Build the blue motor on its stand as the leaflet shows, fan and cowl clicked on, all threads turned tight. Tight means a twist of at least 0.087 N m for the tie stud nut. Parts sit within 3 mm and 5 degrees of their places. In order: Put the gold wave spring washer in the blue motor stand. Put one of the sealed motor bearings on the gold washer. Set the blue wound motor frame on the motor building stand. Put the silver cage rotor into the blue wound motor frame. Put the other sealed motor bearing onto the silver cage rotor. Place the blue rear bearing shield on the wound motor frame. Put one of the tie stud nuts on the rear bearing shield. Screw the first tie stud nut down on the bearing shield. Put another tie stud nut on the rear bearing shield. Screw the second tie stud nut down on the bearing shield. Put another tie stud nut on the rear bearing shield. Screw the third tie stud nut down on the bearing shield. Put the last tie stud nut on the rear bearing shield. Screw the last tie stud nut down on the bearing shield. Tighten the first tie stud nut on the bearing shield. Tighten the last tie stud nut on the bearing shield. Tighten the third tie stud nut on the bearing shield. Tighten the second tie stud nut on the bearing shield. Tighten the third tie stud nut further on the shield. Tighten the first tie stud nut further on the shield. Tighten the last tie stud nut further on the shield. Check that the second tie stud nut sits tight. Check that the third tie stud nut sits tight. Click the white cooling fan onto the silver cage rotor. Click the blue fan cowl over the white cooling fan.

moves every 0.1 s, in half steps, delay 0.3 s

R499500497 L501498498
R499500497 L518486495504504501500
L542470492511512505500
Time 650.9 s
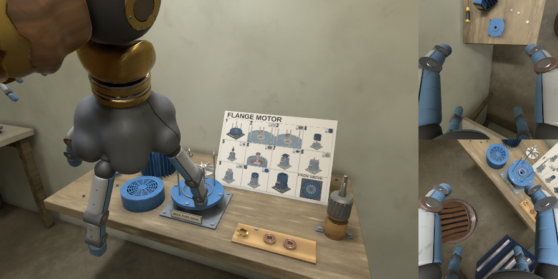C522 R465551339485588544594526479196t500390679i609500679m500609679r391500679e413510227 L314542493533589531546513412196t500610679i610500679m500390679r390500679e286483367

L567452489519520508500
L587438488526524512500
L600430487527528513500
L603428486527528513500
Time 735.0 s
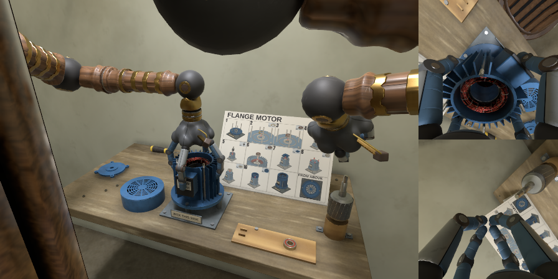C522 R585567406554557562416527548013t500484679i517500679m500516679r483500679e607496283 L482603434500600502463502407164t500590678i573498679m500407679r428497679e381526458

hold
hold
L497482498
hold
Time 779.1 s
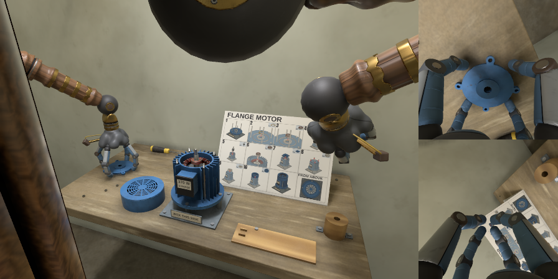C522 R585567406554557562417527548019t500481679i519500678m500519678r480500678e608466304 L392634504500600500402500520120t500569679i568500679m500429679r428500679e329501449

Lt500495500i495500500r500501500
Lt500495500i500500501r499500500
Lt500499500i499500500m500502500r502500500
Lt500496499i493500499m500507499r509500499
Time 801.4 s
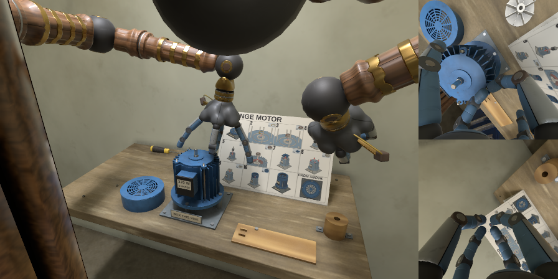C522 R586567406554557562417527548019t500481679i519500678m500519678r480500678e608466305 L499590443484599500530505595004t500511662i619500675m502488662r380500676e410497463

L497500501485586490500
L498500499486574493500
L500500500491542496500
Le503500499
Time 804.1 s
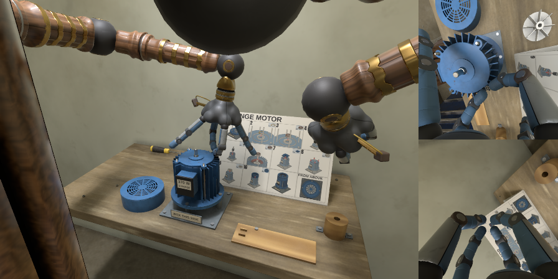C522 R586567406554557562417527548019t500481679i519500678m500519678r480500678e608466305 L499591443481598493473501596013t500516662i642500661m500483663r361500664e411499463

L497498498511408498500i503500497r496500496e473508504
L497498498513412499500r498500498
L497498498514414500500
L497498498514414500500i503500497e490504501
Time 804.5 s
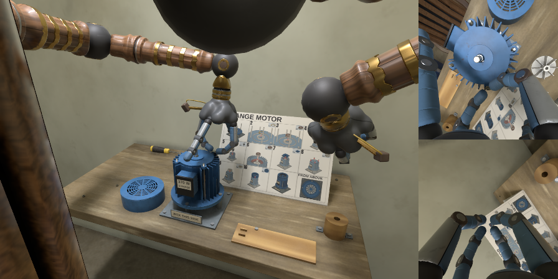C522 R586567406554557562417527548019t500481679i519500678m500519678r480500678e608466305 L499591443488599488415496552013t500516662i642500661m500483663r355500659e406502463

L497498498515416503500e497514498
L497498498516416505500
L499500497516416505500i503500497
L498498499516414508500e525508495
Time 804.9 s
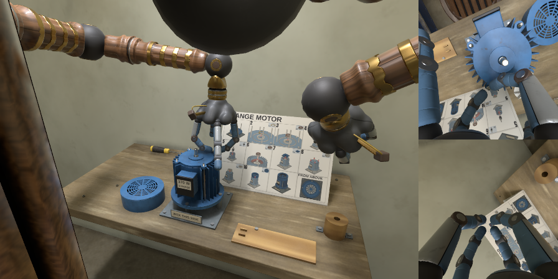C522 R586567406554557562417527548019t500481679i519500678m500519678r480500678e608466304 L499591444494600493401493488013t500516662i641500662m500483663r354500657e401503464

L499498497515410510500i503500497
L498498499514408512500i503500497e533506493
L498500499511404512500i506500494
L498498499509402511500e524514492
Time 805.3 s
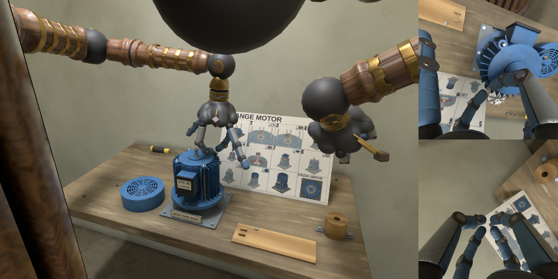C522 R586567406554557562417527548019t500481679i519500678m500519678r480500678e608466305 L499591443490600500429493430013t500516662i640500663m500483663r354500657e403506463

L497500501506400509500e516514494
L497500501506398506500
L497498501507398504500e493524496
L496498499505404503500
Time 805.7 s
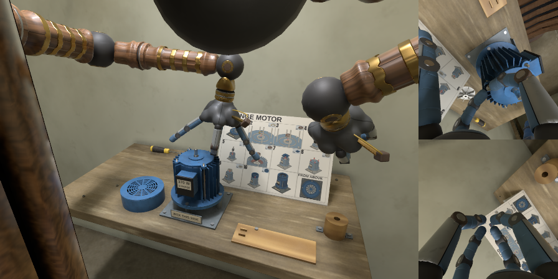C522 R586567406554557562417527548019t500481679i519500678m500519678r480500678e608466305 L499590443482598498495497400013t500516662i640500663m500483663r354500657e409508462

L496500499504436501500
L496498499503474499500
hold
hold
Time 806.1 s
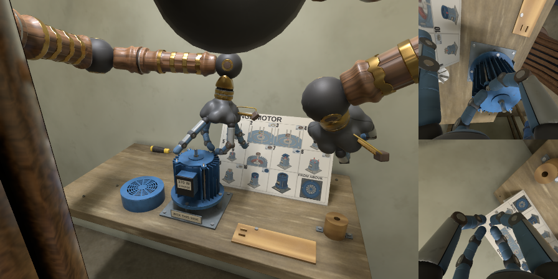C522 R586567406554557562417527548019t500481679i519500678m500519678r480500678e608466305 L499591443483598488563501422013t500516662i640500663m500483663r354500657e407513461

L498500499
L498500499
Lt500496500m500504500
Lm500505500
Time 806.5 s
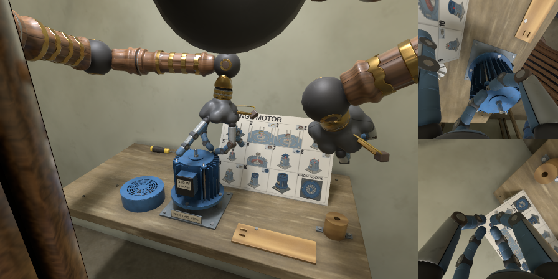C522 R586567406554557562417527548019t500481679i519500678m500519678r480500678e608466305 L499591443484598488567502426013t500516662i640500663m500483663r354500657e406514461

Lt500495500m500505500
Lt500495500m500505500
Lm500500499
Lt500499499i505500495m500504497r502500501
L497502498498516499500t500498497i503500498m500506495r506500505e509492501
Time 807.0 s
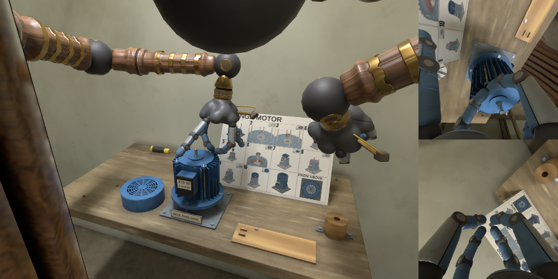C522 R586567406554557562417527548019t500481679i519500678m500519678r480500678e608466305 L499591444484598488567502426006t500512663i640500663m500487663r354500657e406514461

L497502498496554499500i501500499r508500506
L497500498494586498500t500497498i499500501m500506497
L498500496495600497500i497500502r506500505e519480500
L498500496496604492500i496500503r505500504e509474504
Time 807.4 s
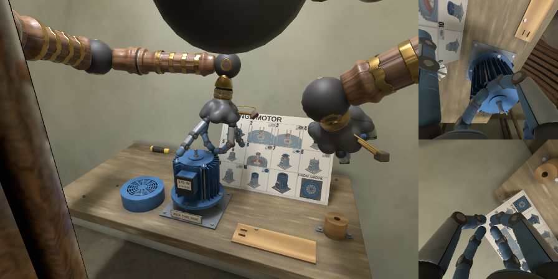C522 R586567406554557562417527548019t500481679i519500678m500519678r480500678e608466305 L499591443484598489563501423004t500511663i640500663m500487663r356500659e406513461

L497500498492604490500t500496497r505500504
L496500499491600489500i496500503m501506497r506500504e487486506
L496500499491596489500
L496500499489594488500e477490506
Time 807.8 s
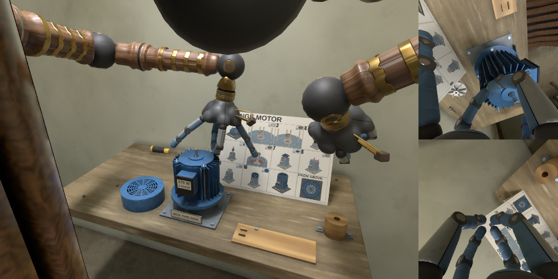C522 R586567406554557562417527548019t500481679i519500678m500519678r480500678e608466305 L499591443482598497498497400004t500511663i638500664m499488663r364500665e409509461

L496500502486592488500e477488506
L496500502485588490500e481478507
L496502502484584492500
L498502503483584493500i498500501m500504497e494498501
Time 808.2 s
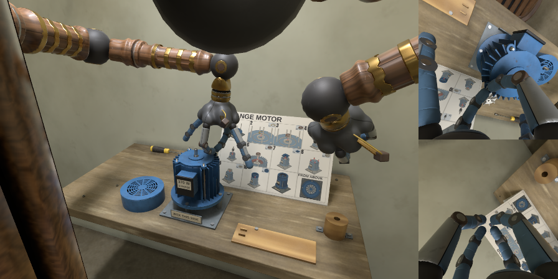C522 R586567406554557562417527548019t500481679i519500678m500519678r480500678e608466305 L499591443490599501430493429004t500512663i634500667m500489663r369500669e404506463

L499502502483584496500m500505497r502500501
L499502502485584497500t500495496i496500502m500506496r504500503
L501502503486584500500t500494496i494500504r506500504e524500497
L502502501487588501500i492500505m499507495r507500504
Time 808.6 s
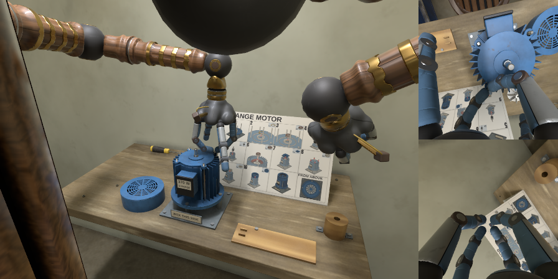C522 R586567406554557562417527548019t500481679i519500678m500519678r480500678e608466305 L499591443494600493401493488004t500512663i634500668m500489663r369500669e401503464

L502502501488590499500t500493495i492500505m499508494r506500503e535496494
L501502498490594501500i494500503r506500503
L501502498493598500500i495500502r506500503e535490494
L499502497494600498500i496500502r505500503
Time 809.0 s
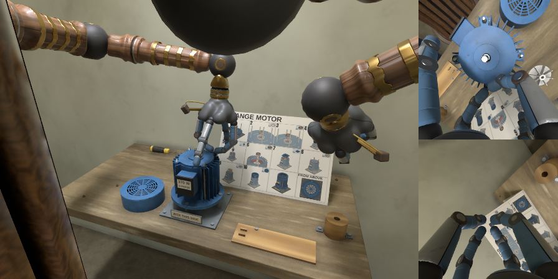C522 R586567406554557562417527548019t500481679i519500678m500519678r480500678e608466305 L498591443488599488414496551004t500512663i627500671m501489663r375500673e405502463

L499500497494602494500i495500502m498508494r504500502e518488498
L499500497494602491500
L499502497493600488500e493490503
L497500498492598487500
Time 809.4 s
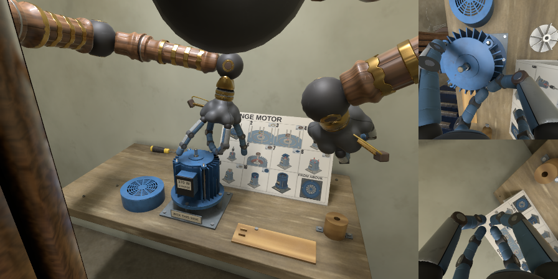C522 R586567406554557562417527548019t500481679i519500678m500519678r480500678e608466305 L498591443481598493471501596004t500511662i620500675m501488663r382500676e410500463

L497500498491594489500e481496504
L497502498489592488500
L498502499486588488500e478498505
L497502501484586492500
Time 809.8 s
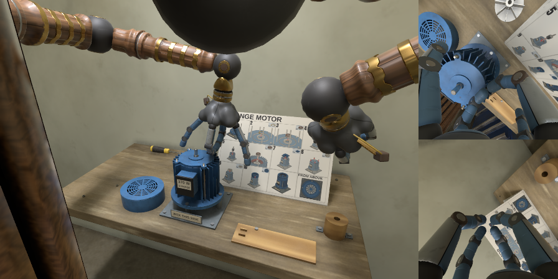C522 R586567406554557562417527548019t500481679i519500678m500519678r480500678e608466305 L499591444486599500545506589004t500511662i616500677m501488663r384500677e408497463

L497500501486576493500
L498500499492544494500
L498502499497514498500
hold
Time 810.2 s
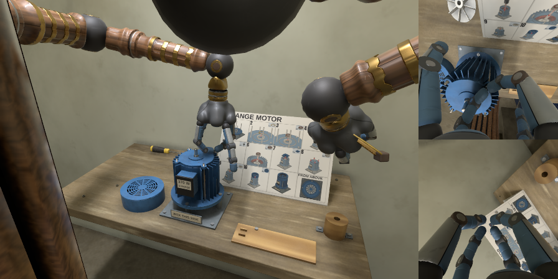C522 R586567406554557562417527548019t500481679i519500678m500519678r480500678e608466305 L499591443493600497592507540004t500511662i616500677m501488663r384500677e404497464

hold
L498498499500500500500m497509494
hold
hold
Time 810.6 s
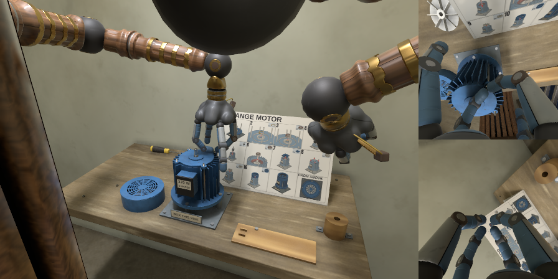C522 R586567406554557562417527548019t500481679i519500678m500519678r480500678e608466305 L499591443494600494598507520004t500511662i616500677m501488663r384500677e402498464

hold
L497500498t500496497m498508495
L498502499500498500500t500498499m499503498
Lt500501500m500499500
L498502499501492498500
L497502498508464503500t500503500m500498500
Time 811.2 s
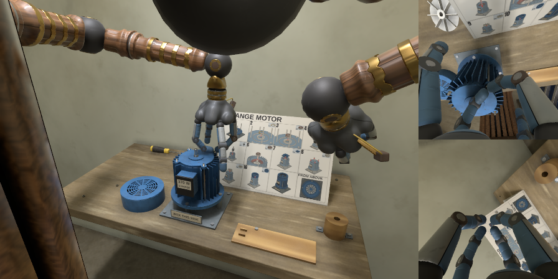C522 R586567406554557562417527548019t500481679i519500678m500519678r480500678e608466305 L499591443494600494598507520003t500511662i616500677m500488663r384500677e402498464

L497500498513432506500t500503500m500497500
L499500497514416507500t500504500m500496500
L499498497515412510500m500496500
L498498499514410512500i511500494m500498500r489500494
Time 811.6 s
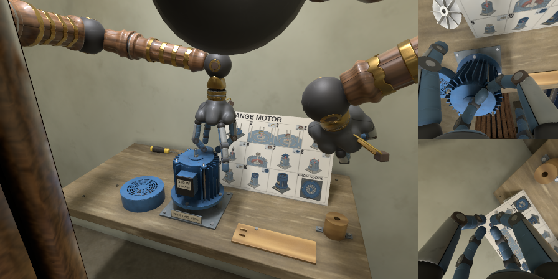C522 R586567406554557562417527548019t500481679i519500678m500519678r480500678e608466305 L499591444494600496595507532006t500512662i616500677m501487663r384500677e402498464

L498498499511406512500i517500491r483500491
L498500499509404511500i517500490r483500490
L498500499508402510500t500501501i515500490m499501500r484500489e523512494
L497500501506398509500i513500490r486500490
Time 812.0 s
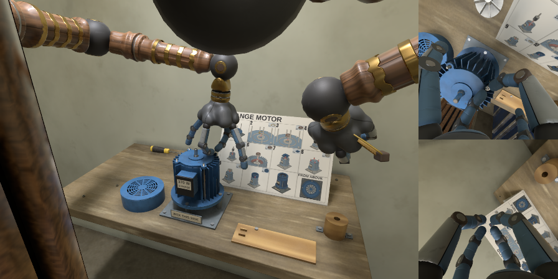C522 R586567406554557562417527548019t500481679i519500678m500519678r480500678e608466305 L499591443488599501555506583014t500516662i618500676m501483663r382500676e407500463

L496496502506398506500r489500492
L496498502507400504500i507500495r494500495e488516499
L496500499508402503500i504500497
L497498498510404499500r499500499
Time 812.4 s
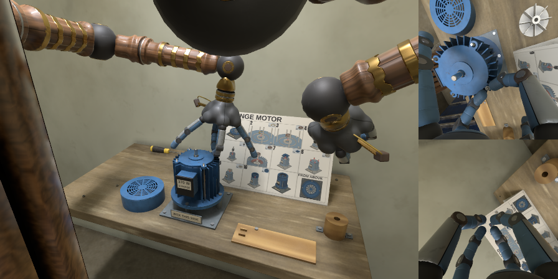C522 R586567406554557562417527548019t500481679i519500678m500519678r480500678e608466305 L499591443481598495482502598014t500516663i639500663m500483663r361500663e410504462

L497498498511408498500r496500497e470514502
L497498498511412498500
L496500499514414500500r498500498e483508501
L497500498516414501500
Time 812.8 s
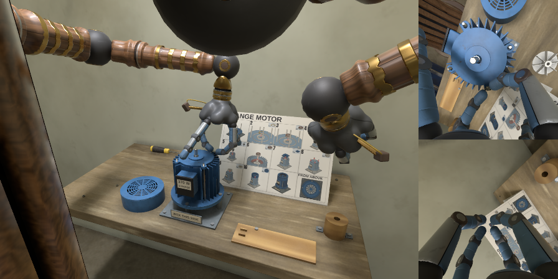C522 R586567406554557562417527548019t500481679i519500678m500519678r480500678e608466305 L499591443487598488420496560014t500517663i646500658m500483663r357500660e405508462

L497498498515416503500e498506499
L497498498514416504500
L497498498516416505500e516500498
L499500497516414508500
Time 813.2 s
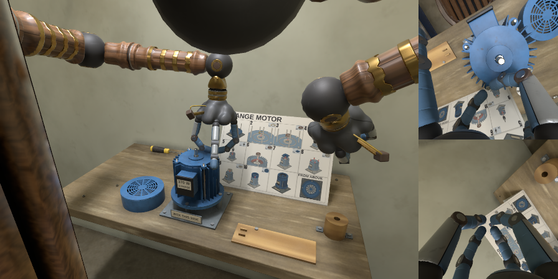C522 R586567406554557562417527548019t500481679i519500678m500519678r480500678e608466305 L499591443494600493400494497014t500517663i646500658m500483663r354500657e400509463

L499498497515412510500
L499498497514408512500e532510492
L498498499511404512500
L498498499507402512500e525518490
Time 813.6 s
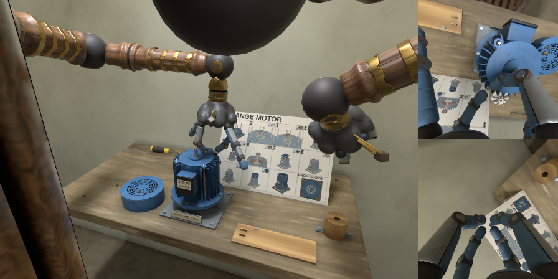C522 R586567406554557562417527548019t500481679i519500678m500519678r480500678e608466305 L499591444492600500423493436014t500517663i646500658m500483663r354500657e402510462

L497500501506398509500
L497500501507398507500e507522493
L496500499507400504500
L496498502506404502500e486524496
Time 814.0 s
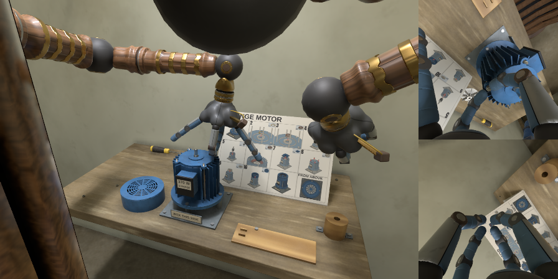C522 R586567406554557562417527548019t500481679i519500678m500519678r480500678e608466305 L499591443483598498485496401014t500517663i646500658m500483663r354500657e408513461

L497498501504434501500
L497498498502474501500
hold
hold
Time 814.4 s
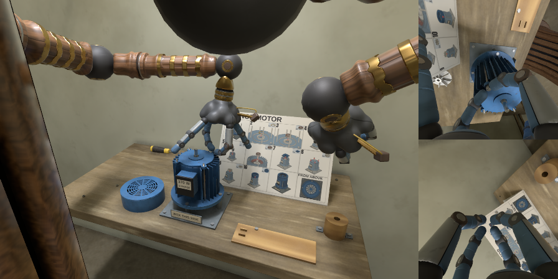C522 R586567406554557562417527548019t500481679i519500678m500519678r480500678e608466305 L499591443483598489558501419014t500517663i646500658m500483663r354500657e406519459

hold
L497498501
hold
L494498501
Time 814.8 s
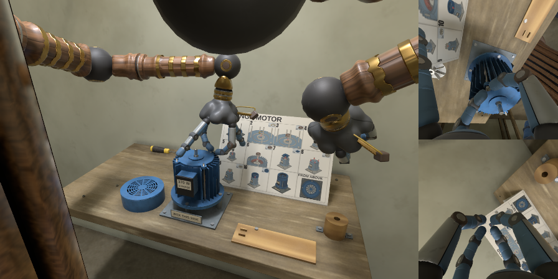C522 R586567406554557562417527548019t500481679i519500678m500519678r480500678e608466305 L499591443484598488567502426014t500517663i646500658m500483663r354500657e406519459

hold
hold
L498498499
hold
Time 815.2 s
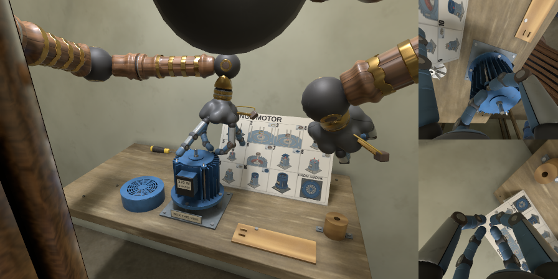C522 R586567406554557562417527548019t500481679i519500678m500519678r480500678e608466305 L498591444484598488567502426014t500517663i646500658m500483663r354500657e405519459

Lt500495500m500504500
Lm500505500
L498498499t500495500
Lt500500499m500505500
Lt500501499m500505500
Lt500497498i499500501m500503498r501500501
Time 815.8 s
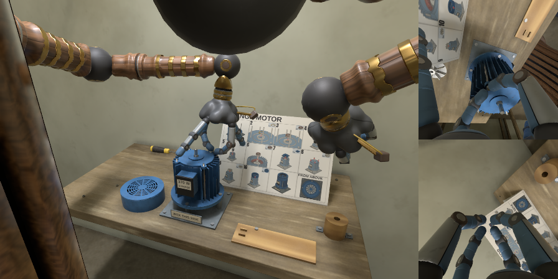C522 R586567406554557562417527548019t500481679i519500678m500519678r480500678e608466305 L499591444484598488567502426008t500513663i646500658m500486663r354500657e405519459

L498500496498516499500t500495498i495500504m501504496r506500505
L498500496497554498500i493500506r507500506
L498500496495586497500i492500506r508500506e524474504
L497500498495600497500t500497498i492500506r508500506
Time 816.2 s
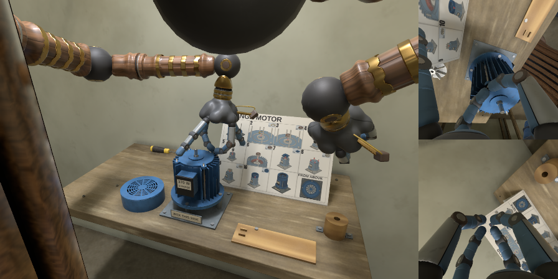C522 R586567406554557562417527548019t500481679i519500678m500519678r480500678e608466305 L499591444484598488567502426004t500513663i646500658m499489664r354500657e405519459

L497500498494604494500i493500505r507500505e508474506
L496500499494602491500i494500504r506500504
L496500499492600487500e486482507
L494500501489596488500
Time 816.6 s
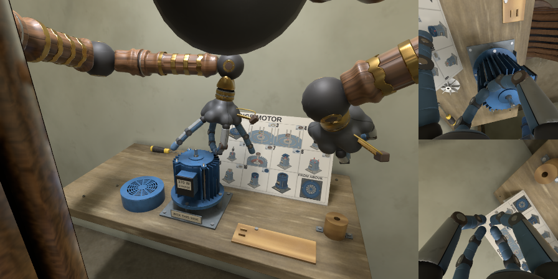C522 R586567406554557562417527548019t500481679i519500678m500519678r480500678e608466305 L499591444481598495517498402004t500512663i637500665m500489663r363500665e408515460

L494500501488594490500
L496500502486590488500t500496497i497500502m499505496r503500502e475494505
L496500502485586490500i494500504m499506495r506500504e479486506
L496500502484584492500t500495497i492500505m499507495r507500504e488476507
